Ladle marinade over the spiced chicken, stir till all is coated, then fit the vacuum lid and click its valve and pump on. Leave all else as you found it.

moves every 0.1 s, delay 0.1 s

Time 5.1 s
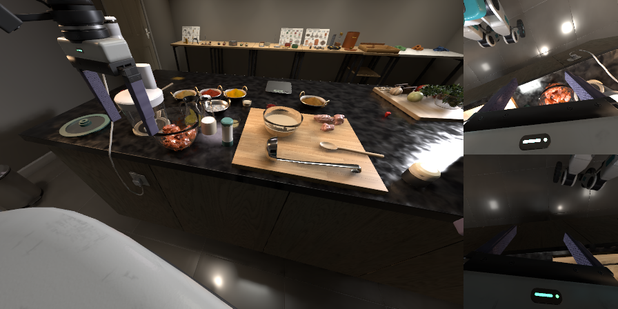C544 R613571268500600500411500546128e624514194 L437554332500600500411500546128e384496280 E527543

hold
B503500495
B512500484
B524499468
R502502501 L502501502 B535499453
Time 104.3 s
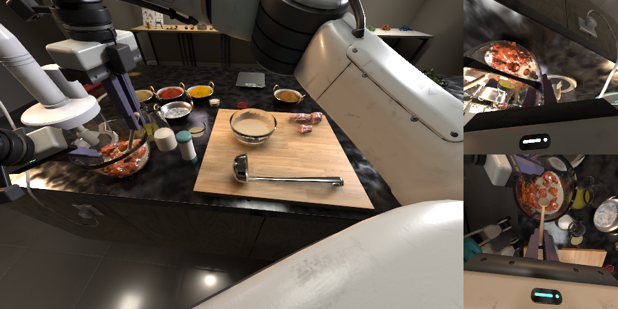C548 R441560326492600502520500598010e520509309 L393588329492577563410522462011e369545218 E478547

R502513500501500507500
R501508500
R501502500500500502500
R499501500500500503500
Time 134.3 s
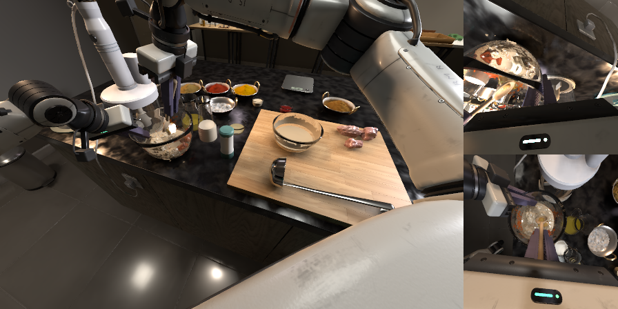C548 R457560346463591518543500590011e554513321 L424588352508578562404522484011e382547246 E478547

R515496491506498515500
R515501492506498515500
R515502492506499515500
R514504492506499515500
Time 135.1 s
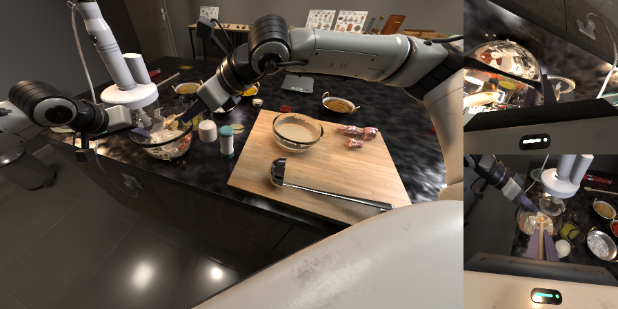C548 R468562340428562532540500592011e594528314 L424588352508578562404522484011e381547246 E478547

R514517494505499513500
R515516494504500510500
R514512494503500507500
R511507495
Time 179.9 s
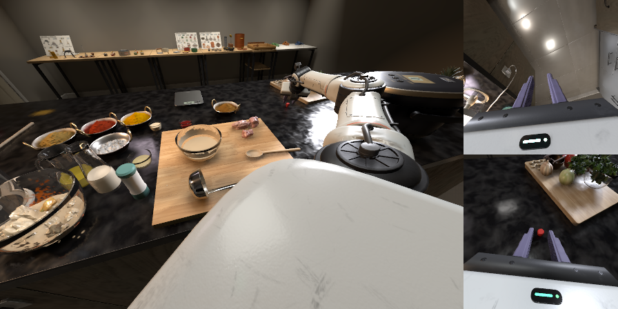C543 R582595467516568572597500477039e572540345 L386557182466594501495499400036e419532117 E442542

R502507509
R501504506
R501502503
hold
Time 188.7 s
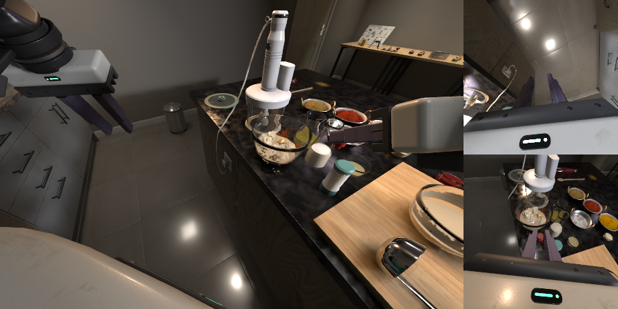C544 R552548311494567574600500508018e623529237 L430556328494594534401499484036e373531284 E520544

R499500501 L499500500500499500500 B500500536
B500500546
R499500500 L499500500 B500500555
B500500562
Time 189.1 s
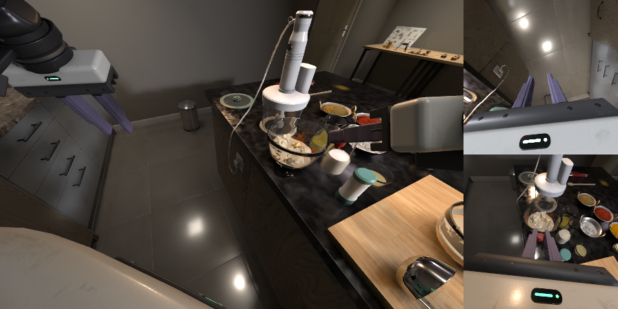C544 R552548311494567574600500508018e622529240 L430556328493594534401499483036e372531281 E520544

R499500500 B500500568
B500500573
B500500576
L499500499 B500500578
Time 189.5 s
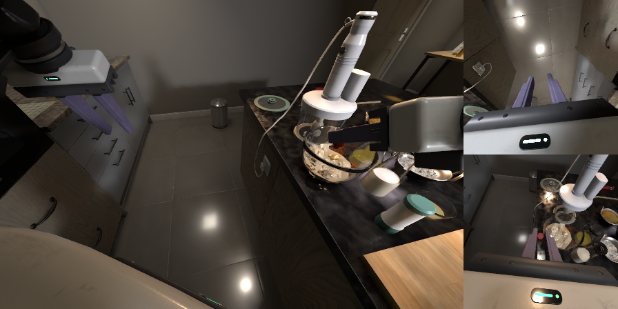C544 R552548311494567574600499508018e623529237 L430556328493594534401499483036e373532283 E520544

B500500578
B500500577
B500500573
B500500568
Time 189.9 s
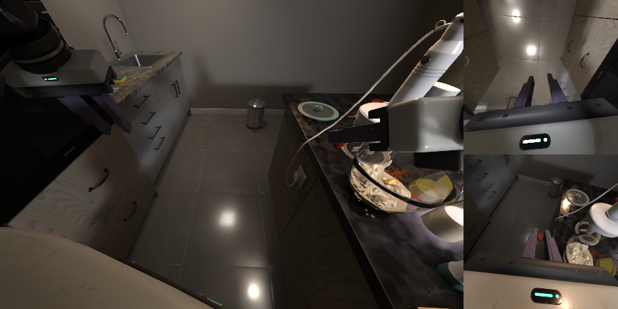C544 R552548311494567574600499508018e622529241 L429556328494594534401499483036e371532280 E520544

L501500500 B500500562
B500500555
B500500547
B500500537
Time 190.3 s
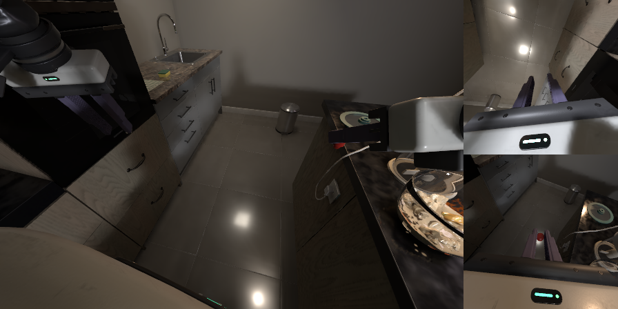C544 R552548311494567574600499508018e622529239 L430556328494594534401499483036e372532281 E520544

L501500501 B500500526
R501500499 B500500515
B502500506
L501500500 B511500501
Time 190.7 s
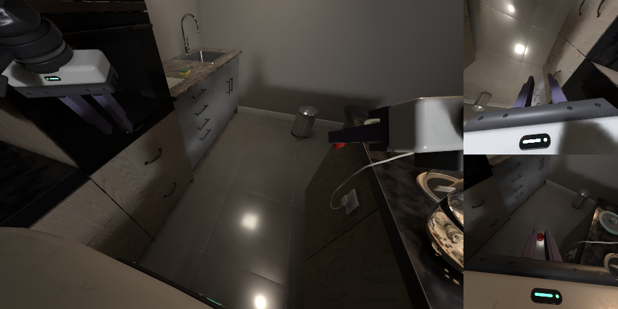C544 R552548311494567574600499508018e623529237 L430556329494594534401499483036e374531284 E520544

B525500499
B539500499
B550500499
B556500500
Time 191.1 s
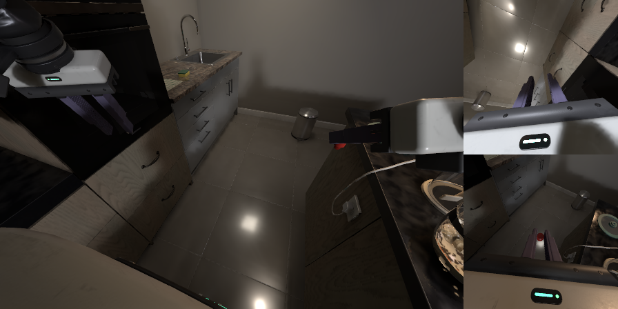C544 R552548311494566574600499508018e623529237 L430556329493594534401499483036e374531284 E520544

B556500500
B551500500
R500499499 B542500500
B529500500
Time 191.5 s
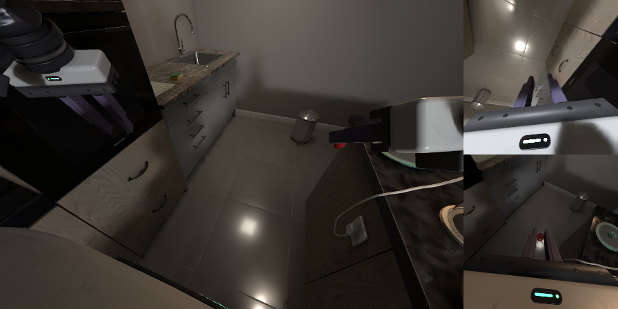C545 R552549311494567574600500508018e623529238 L430557328493594534401499483036e374531285 E520544

B514500499
B503500497
B498500493
B499500486
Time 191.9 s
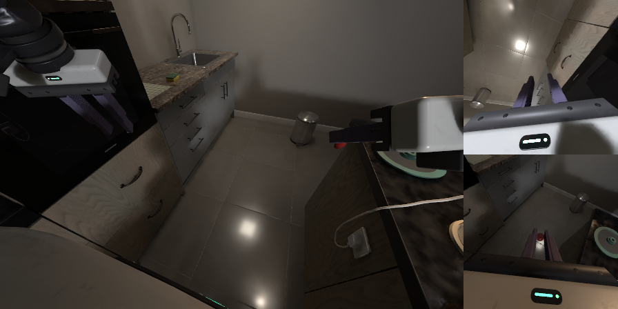C544 R552548311494567574600499508018e623529236 L430556329493594534401499483036e374531284 E520544

B500500479
R501501501 B501500472
B501500465
B500500459
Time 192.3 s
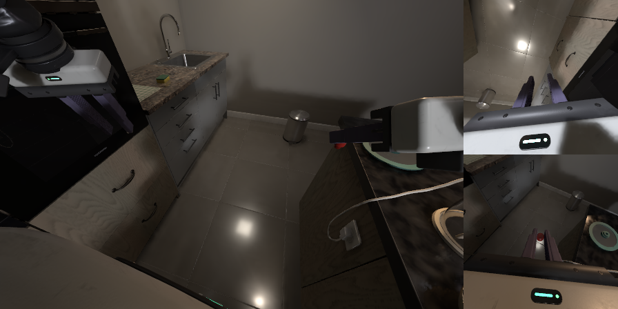C544 R552548311494567574600499508018e623529235 L430556329493594534401499483036e375531286 E520544

R501500500 L501500501500501500500 B500500453
B500500448
B500500443
B500500438
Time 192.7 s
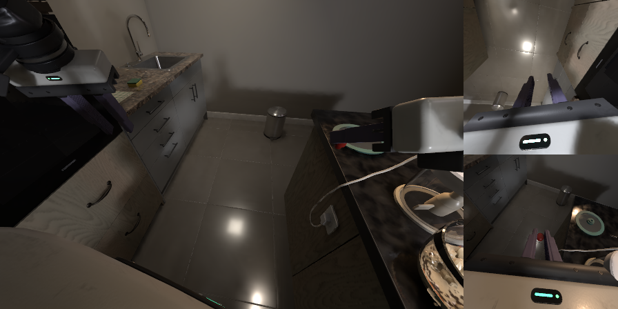C544 R553548311494567574600499508018e624529233 L430556329494594534401499484036e375531287 E520544

R500500499 B500500433
L501500500 B500500429
B500500426
B500500423
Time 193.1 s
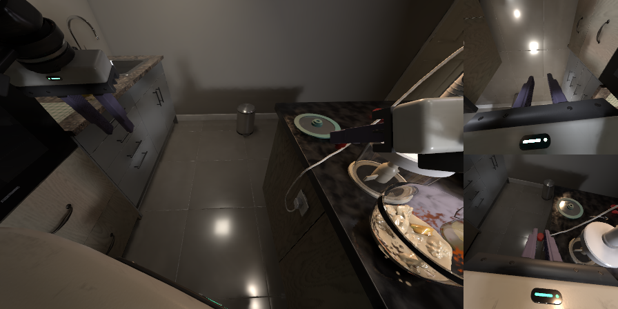C544 R553548310494567574600499508018e623529236 L430556329494594534401499484036e374531284 E520544

B500500420
R501500500 B500500418
B500500417
B500500417
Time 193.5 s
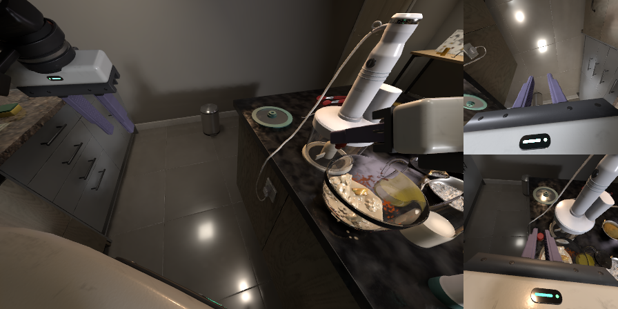C544 R553548310494567574600499508018e624529232 L430556329494594534401499484036e376531288 E520544

B500500417
B500500417
B500500417
B500500419
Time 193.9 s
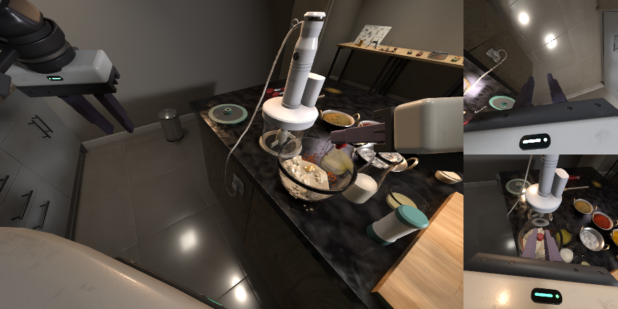C544 R553548310494567574600500508018e623529236 L430556329494594534401499484036e374531284 E520544

B500500421
B500500424
B500500427
B500500430
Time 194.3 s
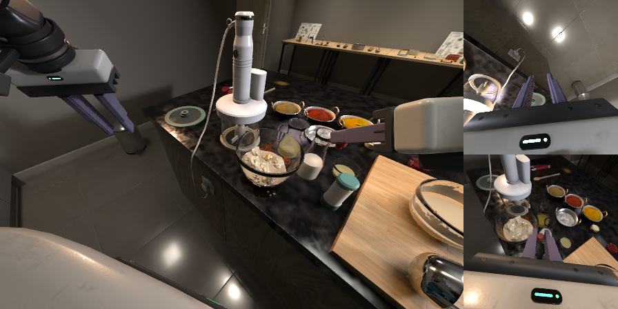C544 R553548310494567574600500508018e623529236 L430556329494594534401499484036e374531284 E520544

R499500500 B500500434
B500500439
B500500445
L499500500 B500500450
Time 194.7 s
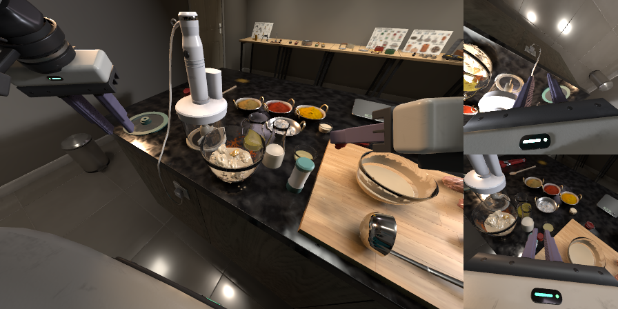C544 R553548310494567574600500508018e624529234 L430556329494594534401499484036e375531286 E520544

B500500455
B500500461
B500500468
B500500474
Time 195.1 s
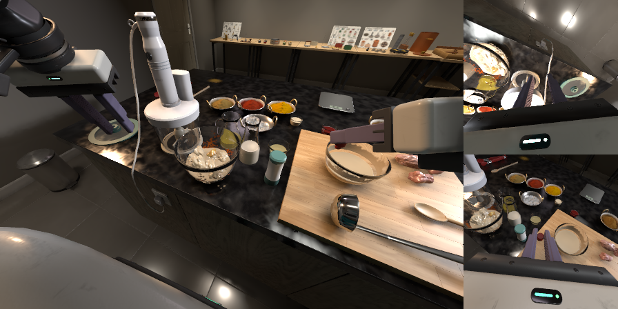C544 R553548310494567574600500508018e623529236 L430556329494594534401499484036e374531284 E520544

R499500501 L499500499 B500500480
B500500487
hold
hold
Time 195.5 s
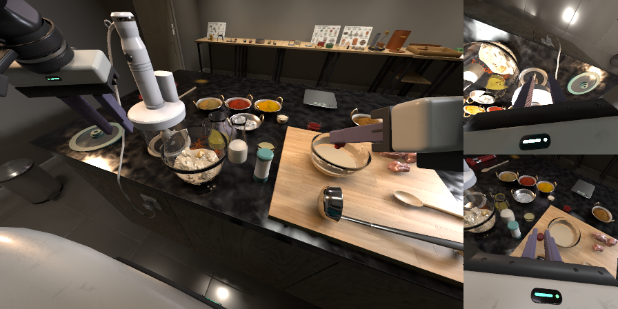C544 R552548311494567574600500508018e623529237 L430556329494594534401499484036e374531284 E520544

hold
hold
hold
L494501500500499500534
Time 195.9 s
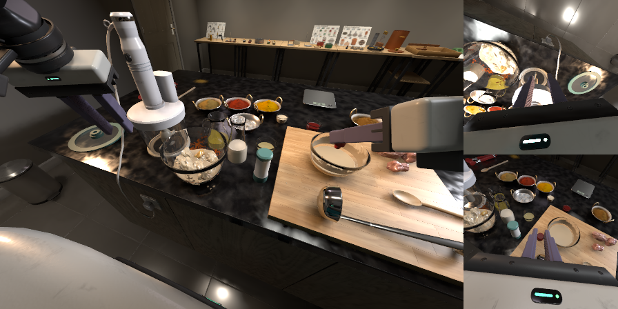C544 R552548311494567574600499508018e623529237 L430556329494594534401499484036e374531284 E520544

L485503501
L473506502499497500500
L463509503499495500500
L457510503499495499500
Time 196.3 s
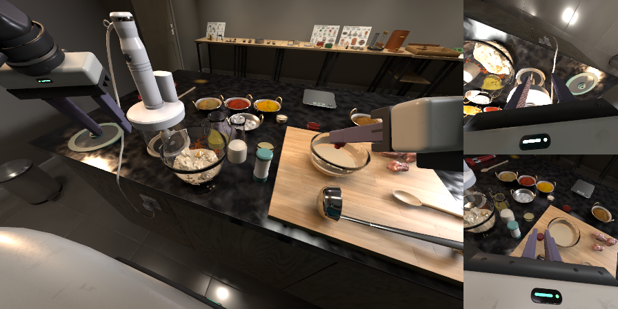C544 R552548311494567574600500508018e623529237 L421558329493594533402499481070e369535275 E520544

L455510503499495499500
L456511506499495500500
L459511510499495501500
L462511514499495500500
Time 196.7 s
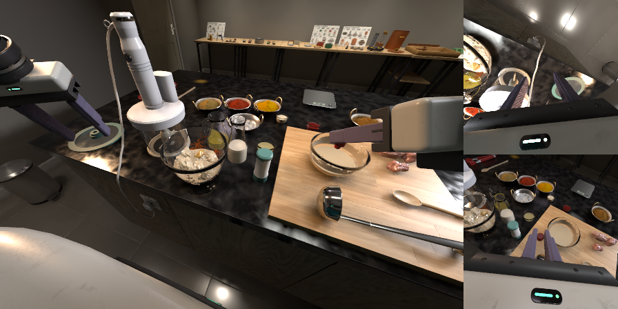C544 R552548311494567574600500508018e623529237 L400564332491595530404500473070e365539263 E520544

L464512518499495500500
L466513521500496500500e501503498
L469513525500496500500
L472512529500496500500
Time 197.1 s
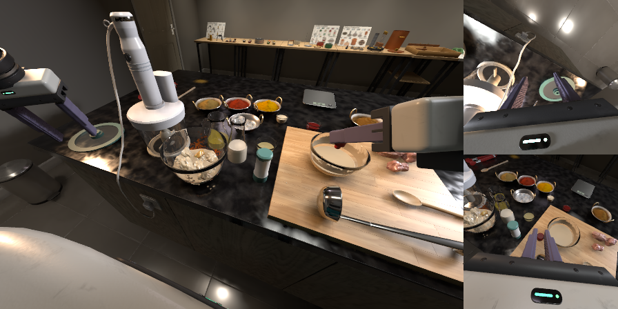C544 R552548311494567574600499508018e623529237 L385569341491596528406501466070e364539261 E520544

L475512532500496501500
L476513534500496501500
L477513536500496500500
L478514537500496500500
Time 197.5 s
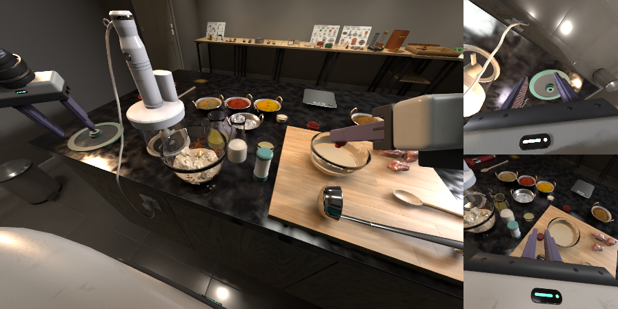C544 R552548311494567574600499508018e623529237 L374574355489596526408500461070e367537270 E520544

L479514537500496500500
L479513536500496501500
L481511533500497501500e514495526
L487508525501498500500e512494519
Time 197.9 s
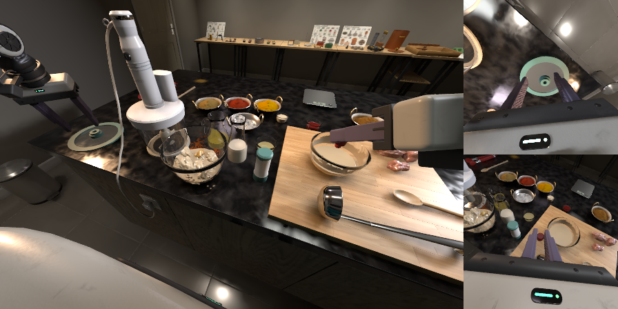C545 R552548311494567574600499508018e623529237 L364581370488596524410500456070e372536282 E520544

L492504516501498500500
L496501508
L500500503
hold
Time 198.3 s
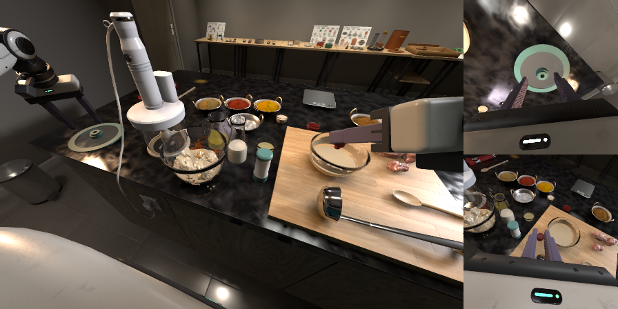C544 R552548311494567574600499508018e623529237 L362582374488596524411500454070e374535285 E520544

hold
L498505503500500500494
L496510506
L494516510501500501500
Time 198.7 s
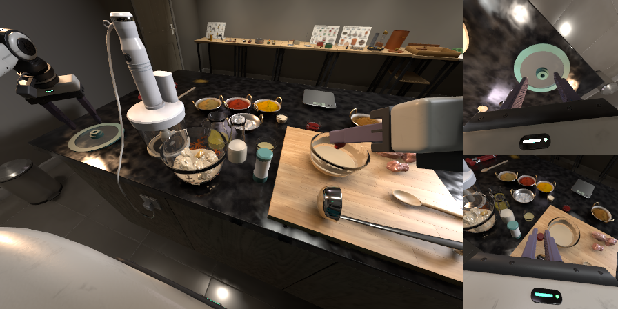C544 R552548311494567574600499508018e623529237 L361584376488596524411500454070e375536286 E520544

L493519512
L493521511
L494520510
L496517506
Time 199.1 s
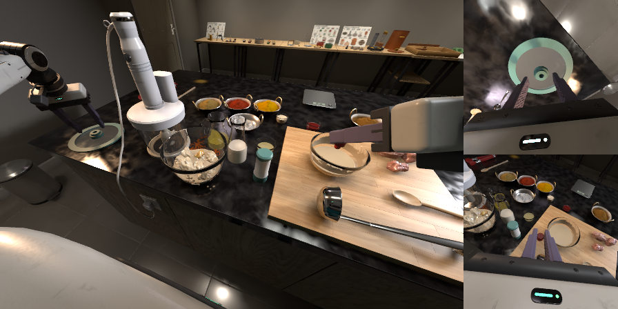C544 R552548311494567574600499508018e623529237 L359592380487596524411500454064e377537290 E520544

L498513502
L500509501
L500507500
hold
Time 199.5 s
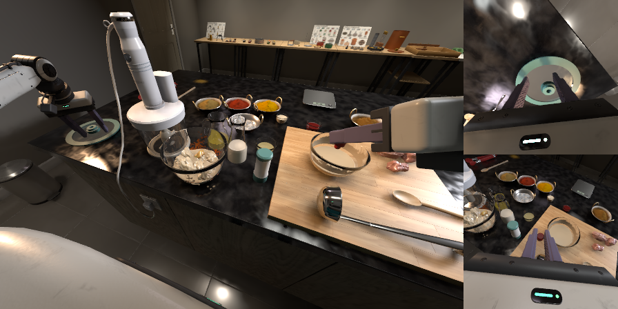C544 R552548311494567574600499508018e623529237 L358597381487596525411500454064e377538290 E520544

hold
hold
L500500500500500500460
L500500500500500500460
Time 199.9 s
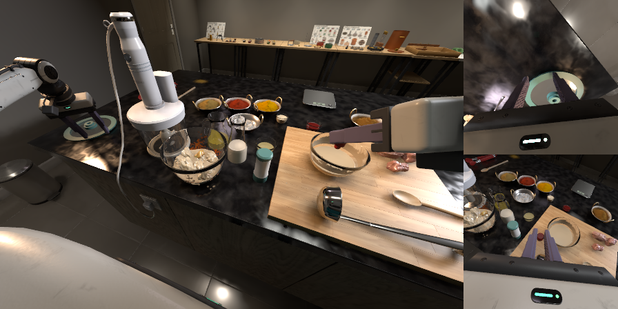C544 R552548311494567574600499508018e623529237 L358598381487596525411500454064e377538290 E520544

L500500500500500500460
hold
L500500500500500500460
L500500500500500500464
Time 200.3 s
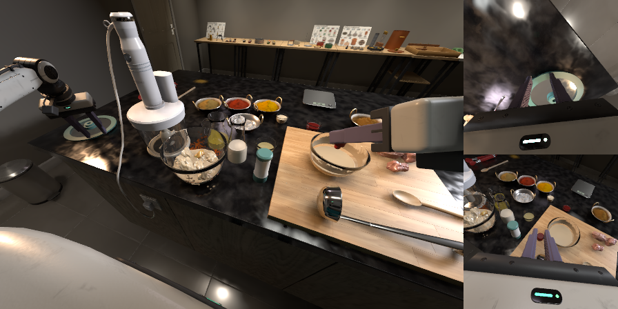C544 R552548311494567574600499508018e623529237 L358598381487596525411500454024e377538290 E520544

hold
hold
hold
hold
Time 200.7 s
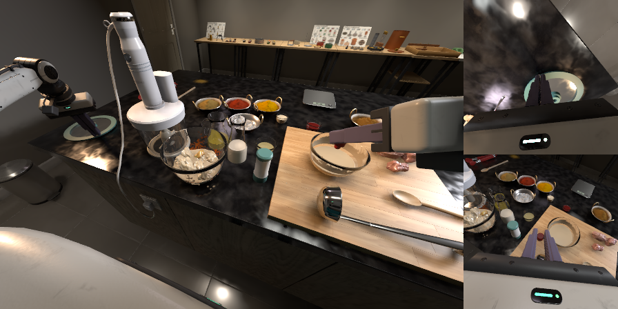C544 R552548311494567574600499508018e623529237 L358598381487596525411500454000e377538290 E520544

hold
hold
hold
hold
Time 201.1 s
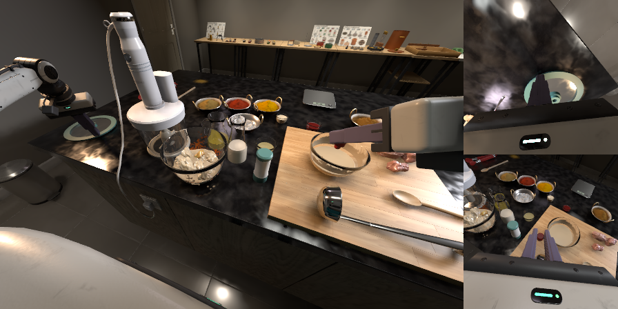C544 R552548311494567574600499508018e623529237 L358598381487596525411500454000e377538290 E520544

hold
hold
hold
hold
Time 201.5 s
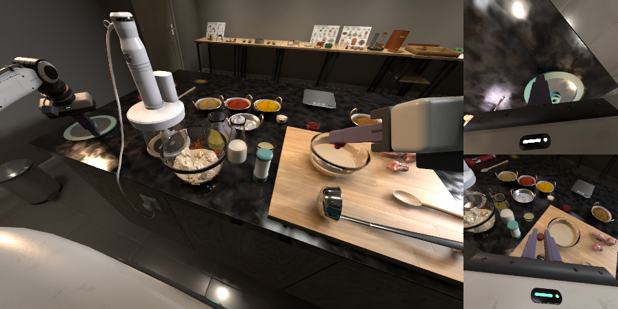C544 R552548311494567574600499508018e623529237 L358598381487596525411500454000e377538290 E520544

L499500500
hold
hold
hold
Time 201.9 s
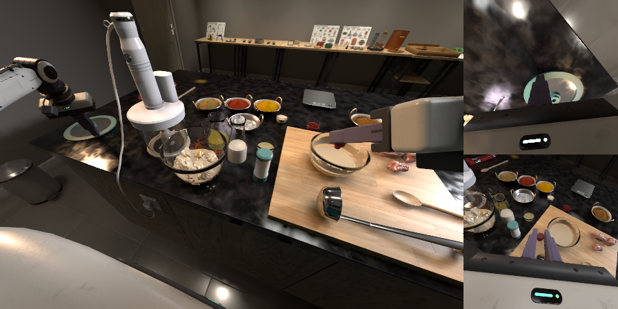C544 R552548311494567574600499508018e623529237 L357598381487596525411500454000e377538290 E520544

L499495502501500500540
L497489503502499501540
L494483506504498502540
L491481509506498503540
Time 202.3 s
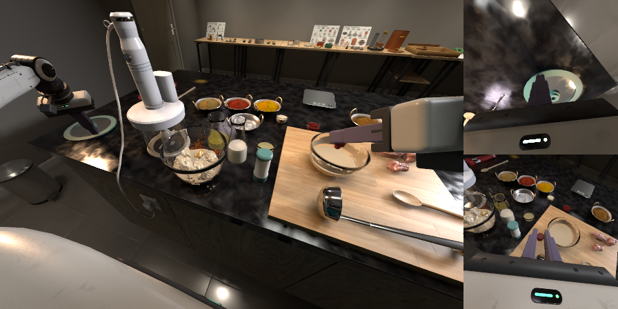C544 R552548311494567574600499508018e623529237 L357595382486595527412500453000e377537290 E520544

L487486512507498504540
L483492515507497505540
L480497517508497505528
L480500518508497505500
